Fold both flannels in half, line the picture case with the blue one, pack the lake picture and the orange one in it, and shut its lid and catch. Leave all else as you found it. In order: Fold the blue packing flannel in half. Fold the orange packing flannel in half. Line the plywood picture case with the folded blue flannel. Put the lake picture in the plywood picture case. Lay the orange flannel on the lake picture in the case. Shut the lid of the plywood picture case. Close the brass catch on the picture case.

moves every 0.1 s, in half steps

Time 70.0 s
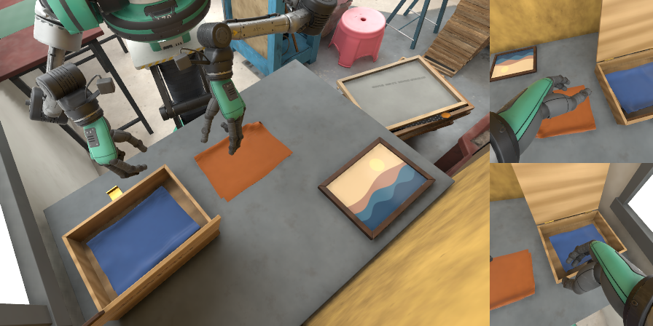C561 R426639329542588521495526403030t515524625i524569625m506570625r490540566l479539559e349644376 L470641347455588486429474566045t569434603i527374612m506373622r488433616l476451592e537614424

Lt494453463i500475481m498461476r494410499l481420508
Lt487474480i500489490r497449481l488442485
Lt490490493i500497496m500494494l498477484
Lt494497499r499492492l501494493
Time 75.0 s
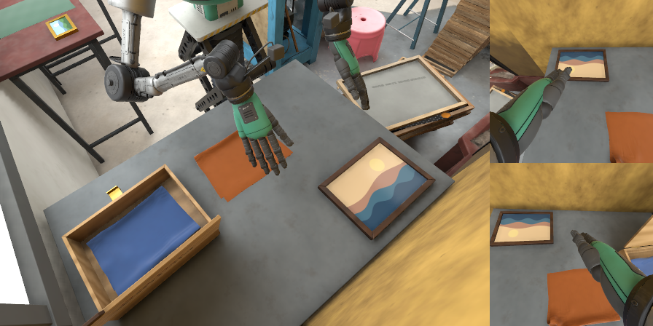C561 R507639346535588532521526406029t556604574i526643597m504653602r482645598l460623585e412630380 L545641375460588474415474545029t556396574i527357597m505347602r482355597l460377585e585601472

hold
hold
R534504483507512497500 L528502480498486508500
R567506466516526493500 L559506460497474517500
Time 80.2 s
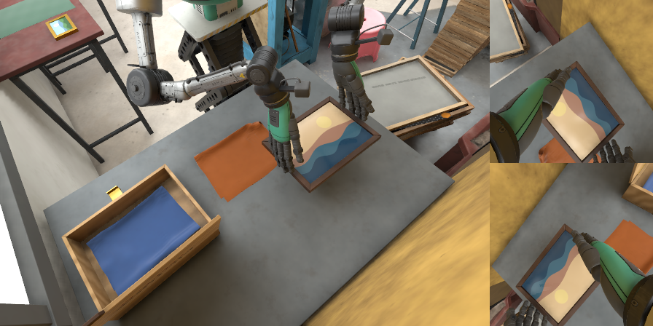C561 R527641345574563522464566434029t556604574i526643597m504653602r482645597l460622585e427629376 L547642359460563434426435483030t556396574i527357597m505344599r483352593l460377585e577610464

R441488563r502485514l502491509e428514527 L396488533494504510500r501517517l498498495
R462488552r502485514 L417486522m500513513l498497494
R492494533l502492508 L449492507r501519519l498497494
L471496494r501520519l499497494
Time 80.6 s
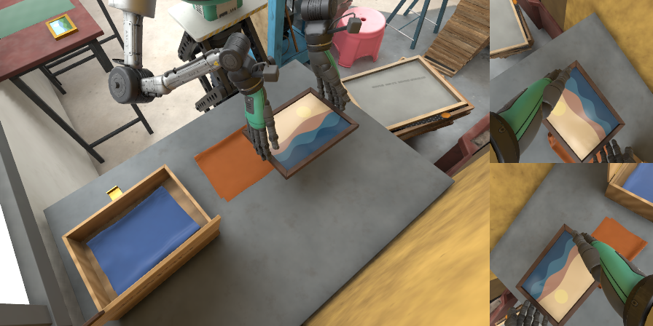C561 R516639352574563522464565434029t555604574i526643597m504653602r482645597l460622586e416630379 L535641365460563434426435483030t556396574i527357597m505344598r483351592l459376584e576612464

Rm501491509l502493507 Lm500514514r501521520l499497493
R520498517r502484515 Lm500514515r501522520l499497493
Lr500522520l499497493
Lm499515515r500523521l499497493
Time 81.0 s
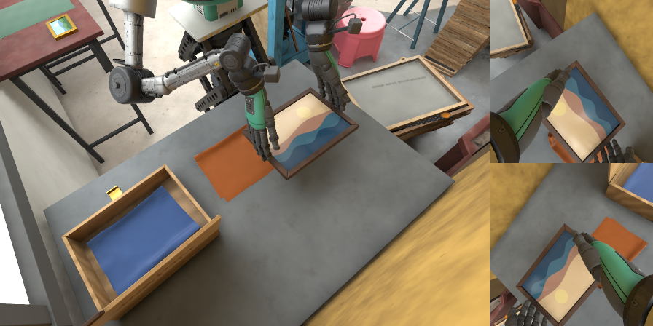C561 R516639352574563522464565434029t556604574i526643597m505653602r482646597l460622586e416630379 L535641366459563434426435483030t556396574i527357597m505344599r483352593l458373580e576612464

Rm501491509 Lm499516516l500497493 B499497498
Lr501523521l500498494 B497490494
Lm500517516r501524521l501501502 B494482488
Lr501525521l501503505 B491475483
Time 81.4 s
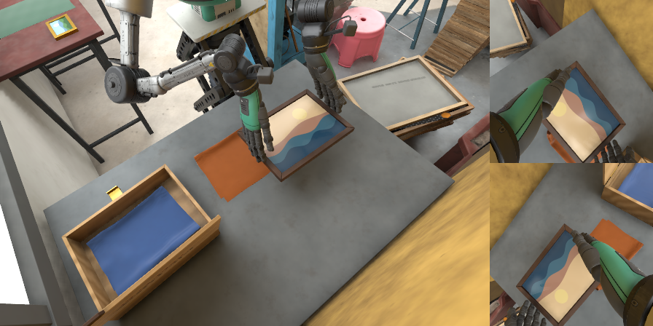C561 R513639351574564521463565434029t556604574i526643597m505653602r482646597l460622585e410630378 L533641364458563435426435484030t556396574i527357597m504345600r482353594l459371577e572612461

Rr502483516 Lm500517516r501525522l501503505 B488469479
Rl502493507 Lr501525521 B486463476
Lm500517516r501526522l500502502 B485459474
Rr501482516 B484457472
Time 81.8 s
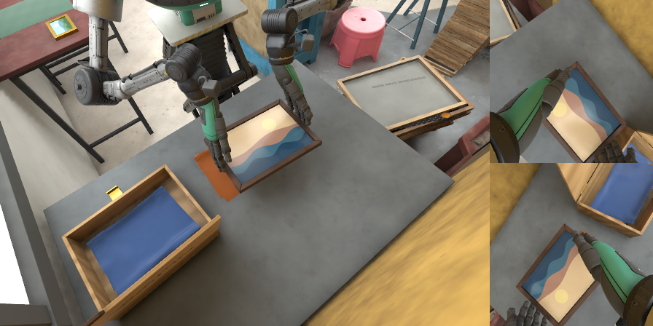C561 R486639343575564515458565437029t556604574i526643597m505653602r483646596l460623585e388630378 L507641355454564438425435489029t556396574i527357597m505346601r482354596l460375583e556612449

Rm500492509 Lr501527522l500501501 B483455470
Ll501503503 B483455469
B483456470
Rm501493508r501481517 B484458472
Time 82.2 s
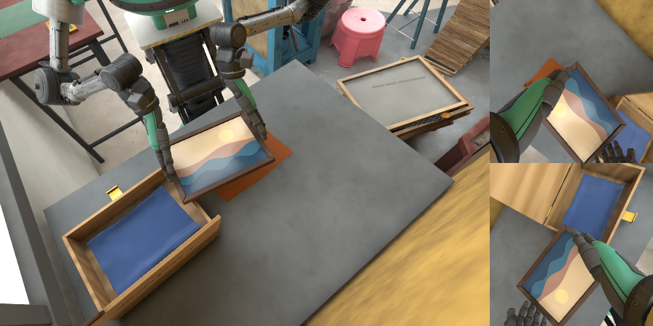C561 R454639336577564508452565441030t556604574i526643597m504654602r482646596l460623585e361630380 L476641346449564443424435496029t556396574i527357597m505347602r482355597l460377585e534612436

Ll500503503 B485461475
Rm501492509 Lr501527521 B488466478
Rm500491509r502480517 Lm499516514 B490472481
Rl501493508 Lm500515513l500503503 B492479486
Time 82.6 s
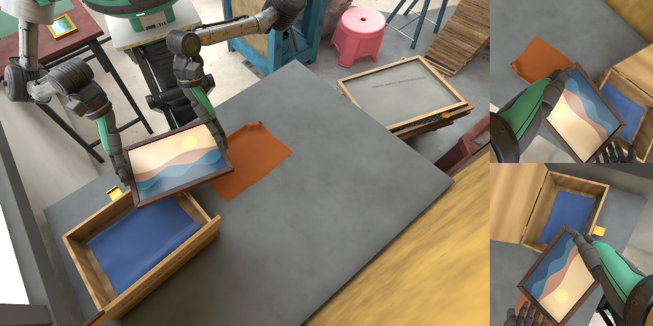C561 R429639333577564503448565444030t556604574i526643597m504654602r482646596l460623585e339630384 L452641342445564447424436501029t556396574i527357597m504347603r482355597l460378585e516612427

B495486491
Rm501492508r501479518
Rm501491508l502492508 Lm500514512l501502503
Rm501490509r502479519 Lm500513512
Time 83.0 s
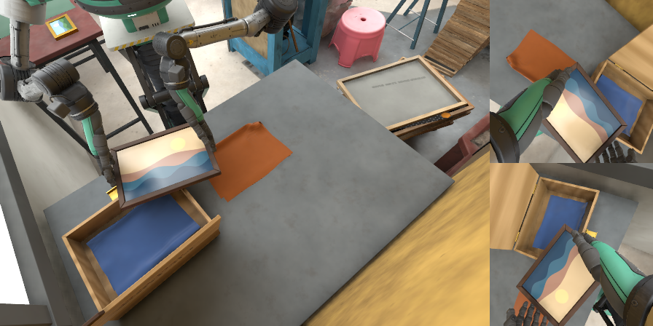C561 R424639332577564502447565445029t556604574i526643597m504654601r482646596l460623585e335630385 L447641341444564448424436503028t556396574i527357597m504348603r482355598l460378586e512612425

hold
Rm500490510r502478519l502493507 Lr501526520l500501501
Rm500490510l502494506
L468494495m500513512l500500501
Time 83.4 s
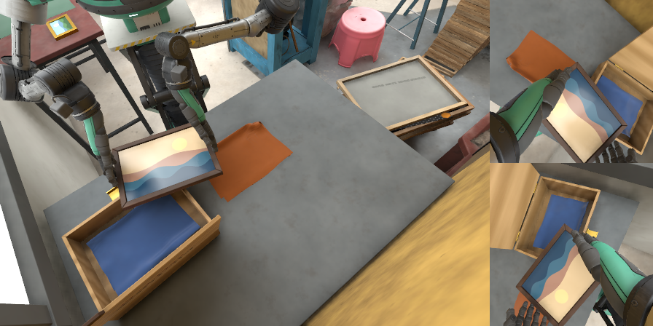C561 R424639332577564502447565445029t556604574i526643597m505653602r482646596l460623585e335630385 L447641341444564448424436503028t556396574i527357597m504348603r482355598l460378586e512612425

Rl502493507 Lm500512512r502526520
Rr502477519 Lm500512511
Rm500490510 Ll501503503
hold
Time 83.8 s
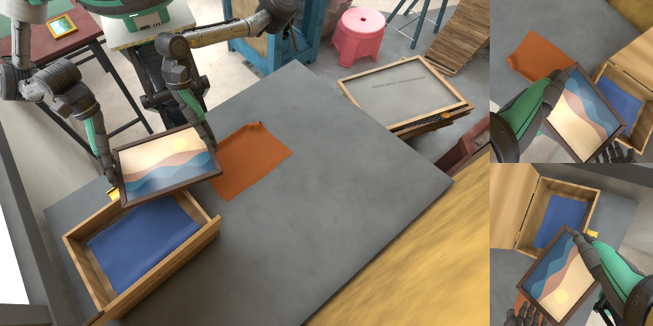C561 R424639332577564502447565445029t556604574i526643597m505653602r483645597l460622586e335630385 L447641341444564447424435503029t556396574i527357597m505347603r482355597l460378586e512612425

R524500511m500490510l502494506 L469494491494502515500l500500499
R518500480504492485500 L460494466494496515500
R509500444504484485500 L447496435494490515500m499512511
R504502426506482485500 L440496419494486515500m499512511
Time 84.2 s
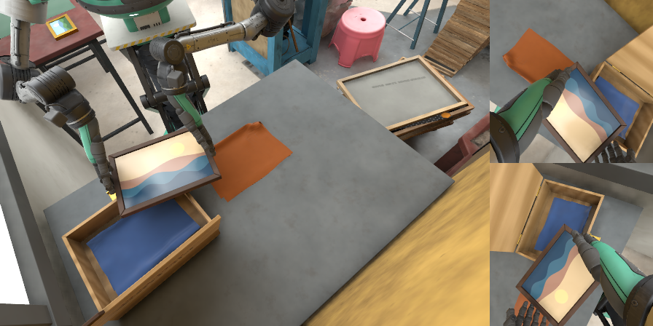C561 R423639326577564506450565443029t556604574i526643597m505653602r483645597l460622586e335628383 L445641335446564445424435499029t556396574i527357597m505347602r482355597l460377585e507612420

R503504422506480487500r501477519 L439496414492484514500l500501502
R504502424504480487500m500491510 L440494417492484514500
R506500427504480485500 L442492417490484512500m499512512
R505500429506482485500 L442492417490484512500l500501500e424480452
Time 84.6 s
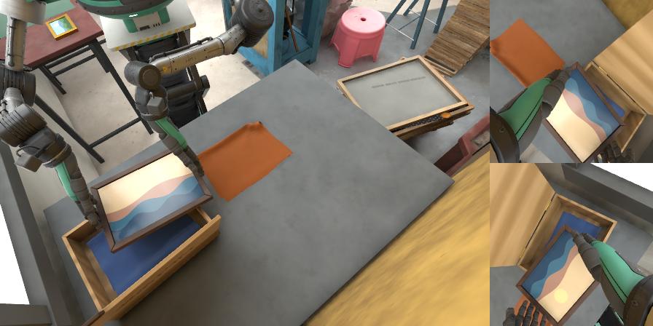C561 R418640306576563516459566437029t556604574i526643597m504654602r482645597l460622586e338623375 L439642318454564438425435489029t556396574i527357597m504347602r482354596l460377585e493610409

R505502429506482487500m500491509r502476519 L441492415490484514500l499500500e419472455
R506502427505480489500m500492509l502495505 L441494413490484514500m500511511l500501501e417460456
R507500431507482490500 L442492417490486512500e416448460
R515502463508488488500m500492508r502476520 L454490443489492511500e441464475
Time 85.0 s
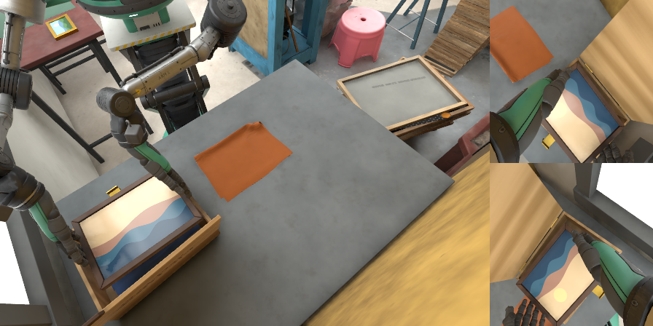C561 R413640288573563526467566433030t556604574i526643597m504654602r482645597l460622586e346615366 L433643302462564433427435480029t556396574i527357597m504347602r482354596l460377585e476600400

Rm500490510 L466488472489498511500r501526521
Rm500491509
Rm500491508
Rl502496505 Ll500502502
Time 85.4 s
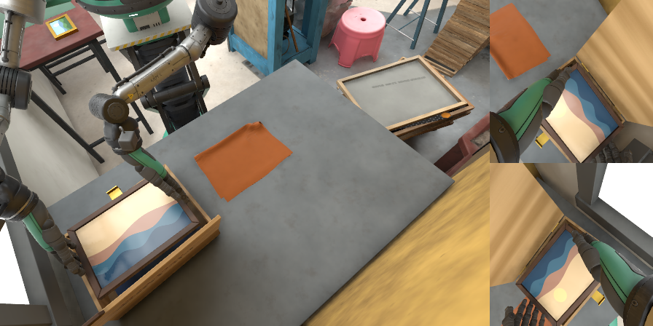C561 R413640285573563527468566432029t556604574i526643597m504654602r482645597l460622586e348613365 L432642299463563432427435479029t556396574i527357597m504347602r482354596l460376584e474598399

Rm500490509r502475520 Lm499511510
Rm500490510
Rm500489511l502496504
Ll500503503
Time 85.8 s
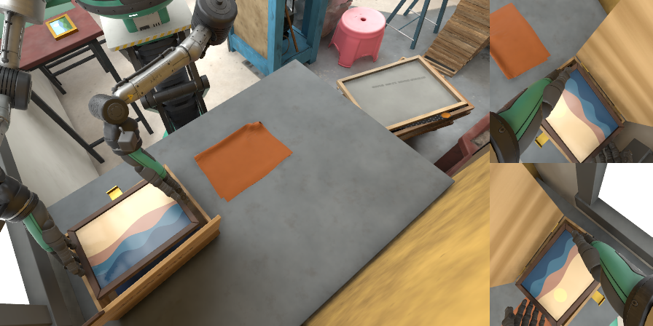C561 R412640285573563527468566432029t556604574i526643597m504653601r482645597l460622586e348613365 L432643299463563432427435479029t556396574i527357597m504347602r482354596l460376584e474598398

Lm499510510
R528510518507496490500r502474521l502497504 L471500492490500512500
R528522518 L473514492e498506501
R526530518508494488500l501497503 L475522493490500512500l500503504e502502501
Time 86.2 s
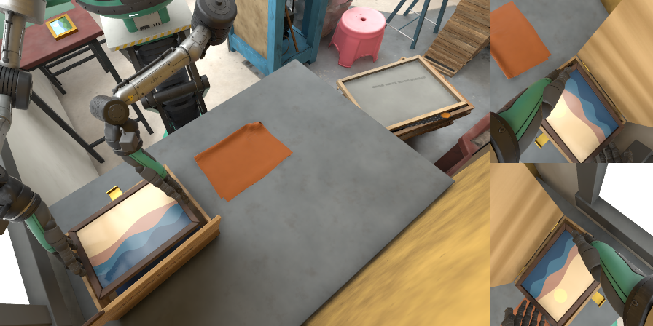C561 R412642285573563527468566432029t556604574i526643597m504653602r482645597l461622587e348614365 L432645300464563431427435479029t556396574i527357597m504347603r482354597l460377584e474598399

R526532518m499489511l501498502 L477522494490500512500
R527532516507496490500l501499501 L477522494m500509509e498502499
R525534515l501498502 L477526494493500510500e494502500
R523534515506498493500m500490510 L479524492493498509500l500503503
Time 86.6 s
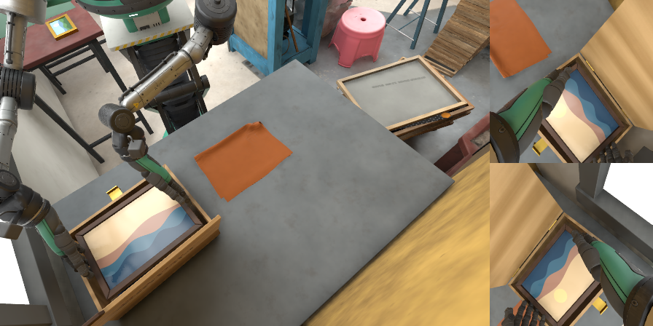C561 R413649285573563527470566431029t556604574i526643597m504653603r482645598l461622587e348615366 L432651300465563431428435478028t556396574i527357597m504348603r482355597l460377585e474598399

R521534514 L481526495494498507500m500508508
R521530514504500493500l500499501 L483524495494500507500
R522530512504500493500m500492509l500499500 L485524496494500507500m500506506
R520526512504500495500l500500499 L487522496496500507500m500505505l500501501
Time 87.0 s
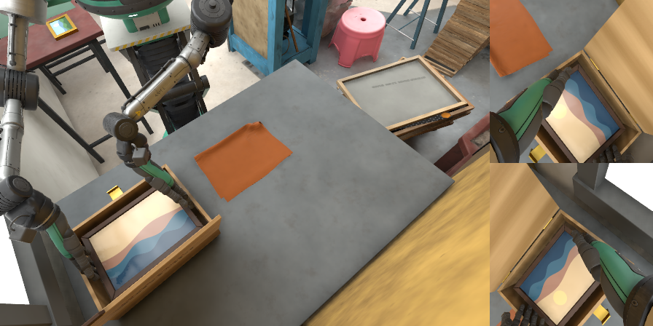C561 R412656284572564526468564430028t556604574i526643597m504651605r482643599l461620588e349617367 L432658300467564431427436476027t556396574i527357597m504350606r482357600l460379587e471600399

R518524511504500495500r503477517 L487518494496498507500r502522517
R516522511504500495500m501496503l499501499 L489518495495498505500
R516520509503500497500m501495504r502479516l499502498 L488518497495498505500i500498499m500504504r501521516l500499500
R516518511m500497502 L490516497496498505500i499498498r500520516
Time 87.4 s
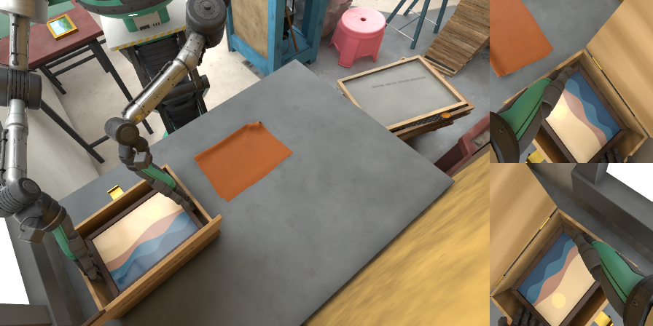C561 R412660284571566523466562429027t556604574i526643597m505649607r484640602l461621586e350618368 L432661301469566432426438474026t556396574i527358598m506351607r485358601l462379588e468601399

Rm499496504r501482514 Lm498503503
Rm499497503r500482514l499501500 Lm497503502r498518514l496500499
Rr500482513 L489510495493500510500m496502501r497518514l496499498
Rm499501499r500486511l500499501 Li501497497m496501500r496517514l495499498
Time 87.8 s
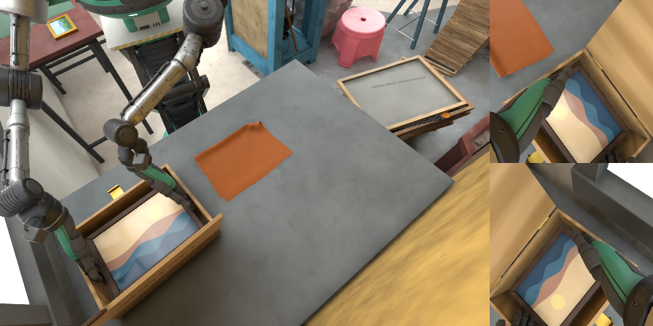C561 R413661284571567523465562429026t556604574i526643597m505648608r484640603l460624584e350619368 L432661301469567433425439473025t556396574i526359600m506352607r485359601l463379588e467601399

R512508508506500493500m499502498r499486511 L493510496493500509500m496499499r496516513l495499498
R508506500503504497500m499502498r500485512 L502508499495500505500i501497497m497498498r497516513l495498497
R505504497501506498500m499502497r500486511 L508506500497500503500i500499498m498497497l496498496
R502504499m500504496 L506508500i500500499m500497497l496497495
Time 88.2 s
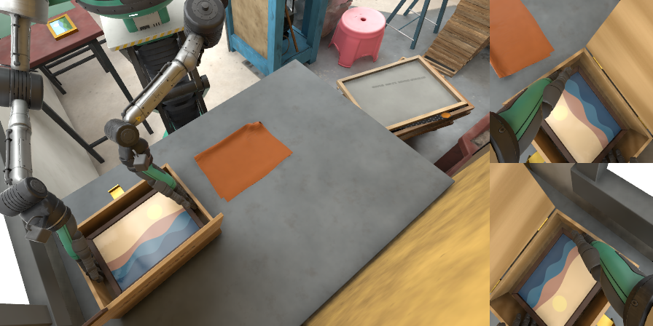C561 R413661284571567521463561430026t556604574i526642598m504648608r483640603l460623584e350619368 L433662301469568433425440474027t556396574i527357597m502352607r481359602l460379587e467601399

R502504501i501502498m500505494r500490508 Li500498498r500512510
Ri501502497m500506493r499491507 Li500498497m501496495r500511509l499499498
Ri501502497m500507492r499492507l500499502 Lm500495494r500510508l502500501
R501502502i501502497r500490508 L501506496m500494493r500509508l503501502
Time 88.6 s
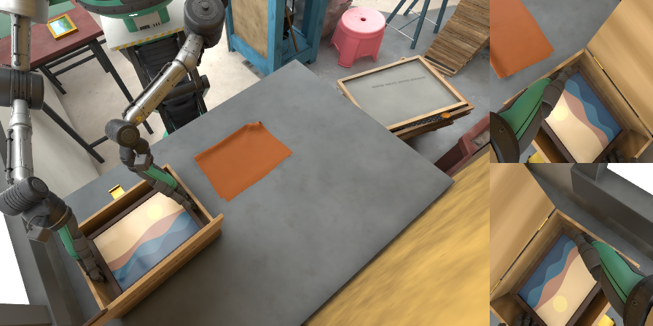C561 R414661284571567520463561430026t556604574i527642598m504649607r483640602l460624584e350619368 L433662301469568433425440474026t556396574i526358599m504352608r482359602l457376583e467601399

Ri501502498r499491508 Lm500494493r500511509
Rm500506493r499492507 Lm499493492r500510509l502501501
Ri500502498m499506492r499493506 Lm499492491r499510508
R502504501i500502498m499507492r499494506 L501506498m499492490r499509508l501501502
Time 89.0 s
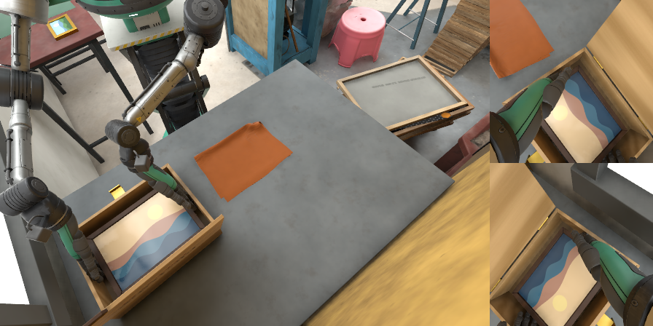C561 R413661284571567521463561430027t556604574i527643597m505649606r483641602l460624584e350619368 L433662301469568433425439474026t556396574i526358600m505351607r482359602l460376583e467601399

R502498501m499508491r499494505l501498502 L499500498m499491488r499508507
R502490501m499508490r499495505 L499492498r499507506
R502478501i500502498r499495504 L501480498m499491488r499507506l500502503
R501464502i500502497m501508490r500496504l501496503 L500466500m500491488r500507507
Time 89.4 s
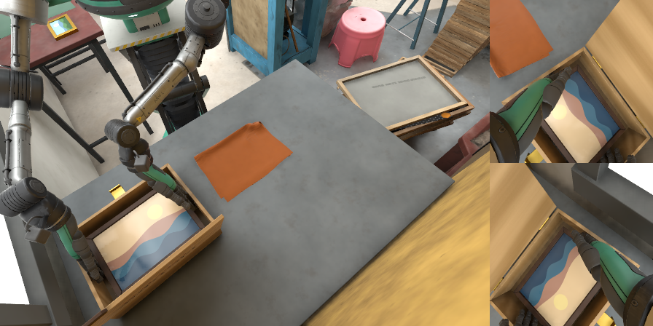C561 R414660284572566522464562431029t556604574i527645595m503651605r481643600l460624584e350619368 L433661300468567433426438474027t556396574i526358600m503348604r481357599l461376584e468601399

R501448502i500501499m502509489r501496504l500496503 L499450502498500501500m501492490l500502503
R499436502501500498500l500498502 L499438504498500501500m501492489r502507507l500501501e524476494
R498426501503498497500i500501499m502507490r502495506l499498502 L501426504497502503500m502493491l500499499e532464490
R498416499r502496505l500499502 L501418504497502503500m502494492r501503503l500501500e532454490
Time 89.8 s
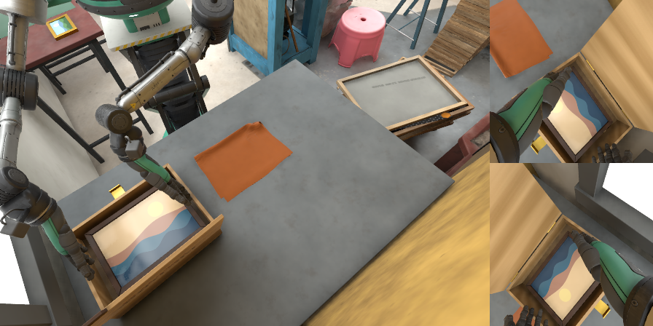C561 R414649284573564523466564431031t556604574i527646595m504655601r481641601l461621587e349616366 L432650300466564431427436476029t556396574i526358600m503345599r482361604l461379588e474596398

R496428499501500498500m501504494r501503496l500501499 L503432503m501497497r500494494l500501500
R499466502m500496505r500505494l500502499 L499466502m500504506r500493493l499499498
Rm500494508l499502498 L498492499m500506509
Rm499495507
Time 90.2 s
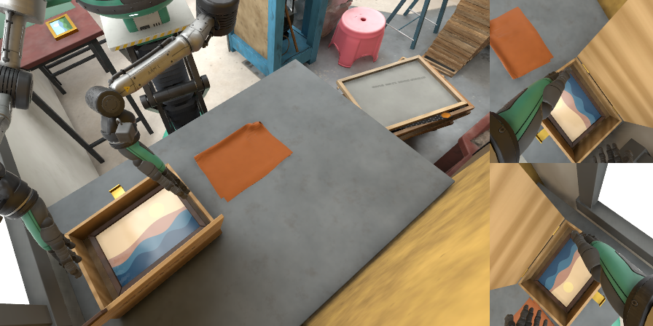C561 R414638285574563524466565432032t556604574i527646595m505656598r482644598l460622586e348613365 L433639301465563431427435477030t556396574i526358600m505344599r482356599l460378586e477591397

R500500500l500501499 Lm500503503r500499499
Lm500500499
Lm500501500
L501500502
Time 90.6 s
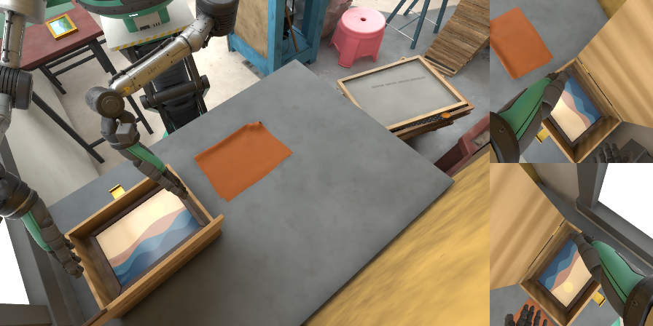C561 R414638284574563524467565432031t556604574i527646595m504654602r482644598l460623585e348613364 L433639300465564431427435477029t556396574i526358600m505346601r482355598l460377585e477591397

R500500500
hold
L500500500
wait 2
Lt509506503i500501501m500501502r500501501
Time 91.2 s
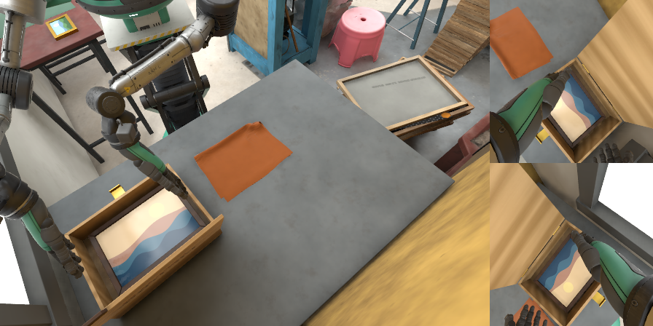C561 R414638284574563524467565432031t556604574i527646595m504654602r482644598l460623585e349613364 L433639301465564431427435477028t556396574i526359600m505347602r482355598l460377585e477592397

Lt522530519i499512512m501511511r501520515l501506506
Lt515560537i499520517m501528519r504565521l505537519
Lt483583545i498527518m501535519r507595489l515573504
Lt445585531i499521512m501530512r506577456l517572471
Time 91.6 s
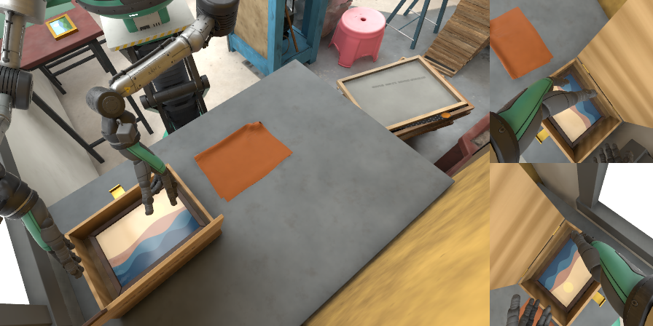C561 R414638284574563524467565432031t556604574i527646595m504654602r482644598l460623585e349613364 L433639301465564431427435477071t563468619i524385620m506380623r487444606l473438599e477592397

Lt446558512i499514506m501520504r505535455l506542460
Lt469530499l506509472
Lt489511497i500502501m500504500r500501493l504500492
Lt494504498r500500494l502500495
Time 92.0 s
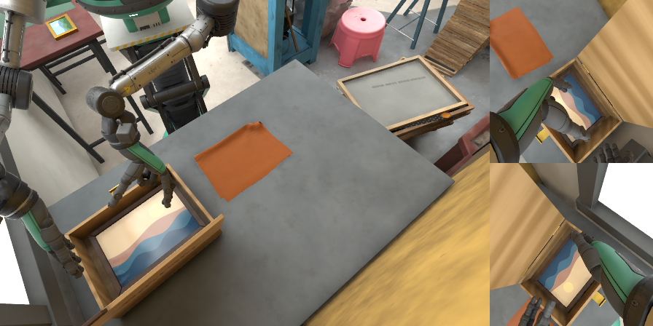C561 R414638284574563524467565432031t556604574i527646595m504654602r482644598l460623585e349613364 L433639301465564431427435477096t519511623i524394624m506394625r490461570l478461562e477592397

Rt506496502i500497504m500499501 Lt495501499r500499495l501500497
Rt521476515i499487514m501491509r500488511l500496504 Ll500500498
Rt519446533i498478520m502477517r503443523l503473517
Rt491421545i498471522m502462520r506406498l513432510
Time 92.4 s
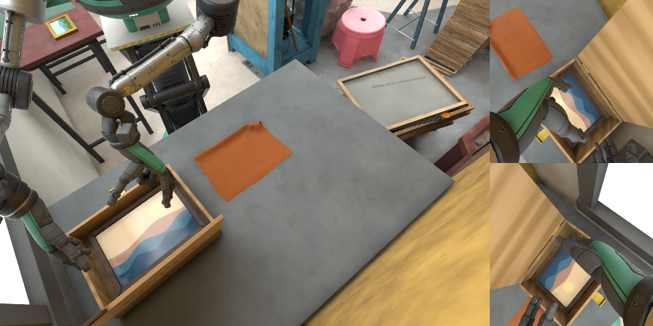C561 R414638284574563524467565432050t577567599i525628612m506636616r484604619l463604599e349613364 L433639301465564431427435477096t515512623i524394624m506394625r490460566l478461560e477592397

Rt447411534i498474515m501464513r507417456l517424477
Rt443436516i499483509l511450460
Rt465466501l508486467
Rt489487497r500499493l503500487
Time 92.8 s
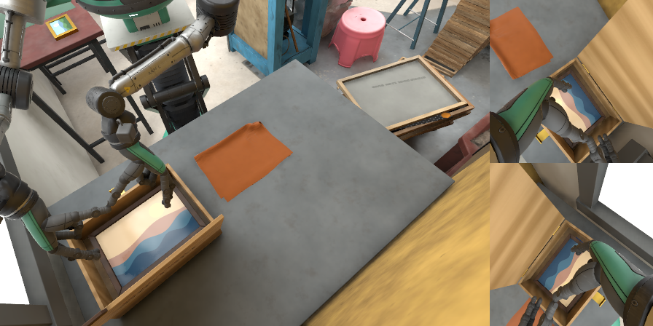C561 R414638284574563524467565432096t521491624i524606624m506607625r490540570l478539563e349613364 L433639301465564431427435477096t515512623i524394624m506394625r490460566l478461560e477592397

Rt494495498r500500495l501500495
R504498507499496502500t494504500i500493501m500495500l501500498 L506500508501504498500t500490502i500504501m500504500
R513500527493484504500t495510500i500487501m500489500 L521502531502516492500t501484502i500509501m500510500
R523502546486474506500t498511501i500486501m500487501 L537502554504528485500t501483502i500512501m500512500
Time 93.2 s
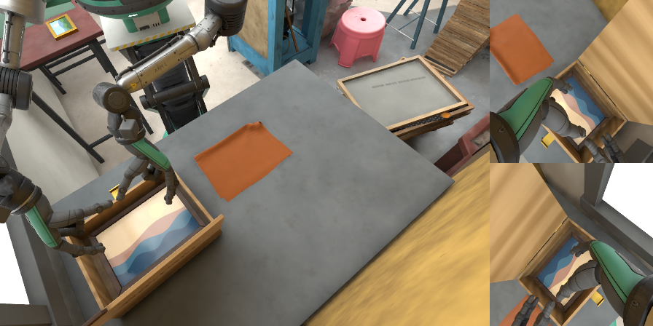C561 R415638288570566527471561427085t515497624i524595625m506599625r490540566l479539560e348614365 L435640305463566435423439482084t515500624i524402626m506401625r490460566l478461560e482592398

R527502553483472508500t500509500i500488500m500487500 L542502564505532481500t500488500i500512500m500512500e584498528
R527500553483470508500i500488500m500488500 L542502566505532481500t500489500i500511500m500512500e579492530
R523502552483470508500i500489500m500488500 L540502563505534483500t500487500i500511500m500512500e574492533
R523502552483470508500t500504499i500489500m500488500 L539504563505534481500t500494500i500511500m500512500e569490536
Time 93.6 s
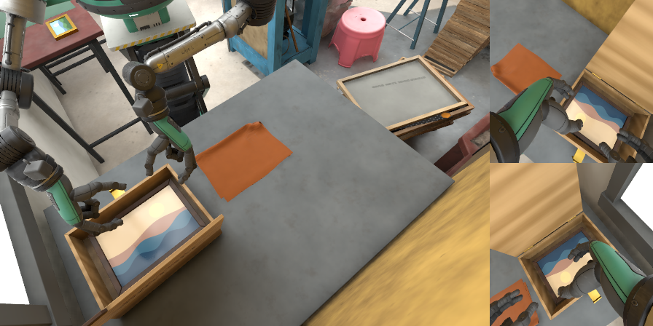C561 R420639300559574532484549414062t515504624i524580626m506583625r490540566l479539560e344618369 L445640319457573446413450501053t515485625i524417626m506417625r490460566l478461560e499591405

R525502553483470508500t500509500i500495500m500490500e480506511 L540504563505534481500t500496500i500511500m500511500
R525500553484472506500t500512500i500496500m500495500e483502510 L540502563505532481500t500498500i500505500m500505500
R525500553486472506500t500502500m500499500 L540502563505532481500t500497500i500503500m500503500
R525502553485470508500t500511499i499492499m500494499r500500499l500501499 L541502561505532483500t500500499i500502500
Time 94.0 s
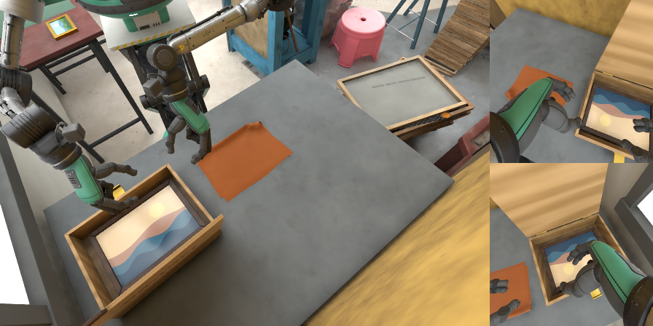C561 R425639311548581534501538407047t515513624i524575626m506576625r490540566l479539560e340619371 L453641334457581460410463522042t515482625i524425626m506425625r490460566l478461560e512589414

R524504555483470508500t500502500i500499500m500499500r500499500l500501500 L539502561505534483500t501492499i499506499m500506499r500500498l500499499
R525502553484470506500t500505500r500500501 L539502561505534481500t500499500i500500499m500501500r500501500l500499500
R525502553485470508500 L539502561503532480500i500499500m500499500r500500501
R525500553483472508500l501499500 L539502563505532483500r500500501e543480554
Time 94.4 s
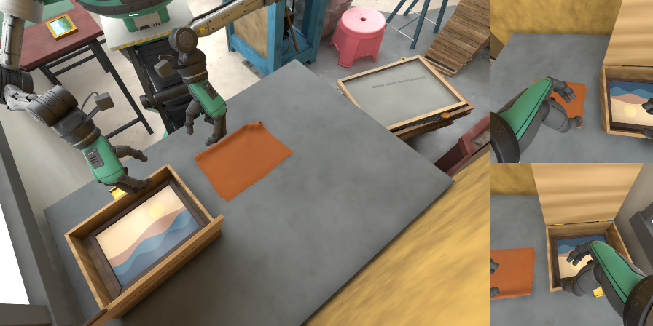C561 R430640323535588532521526406040t515519624i524574626m506574625r490540567l478540560e338620373 L462642348461588472413475543039t515480624i524426625m506426625r490460566l478460560e523586425

R524500555483472508500 L539502563505532483500e539476554
R524504555485470508500r500500499 L539504561505532481500
R527506551485470508500 L538506558503532480500
R530512550483470508500 L538512556505532483500
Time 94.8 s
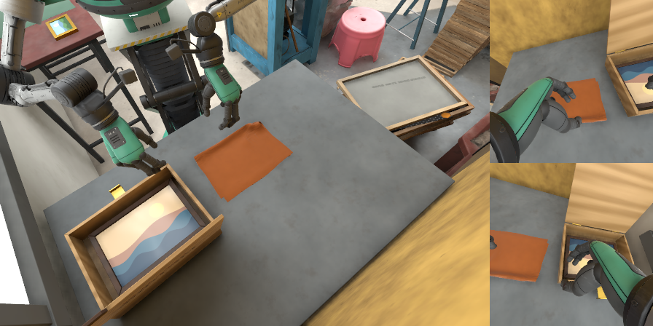C561 R435642334523594527540516410040t515519624i524574626m506575625r490540566l479539560e338621373 L471643361468593484424485563040t515481624i524426625m506426625r490460566l478460560e531582437

R532516548483470508500 L539518553505532481500
R537520548483470508500 L540522549503532480500
R539526546483470508500 L541526547503532480500
R541532547481468507500 L541532545503532480500
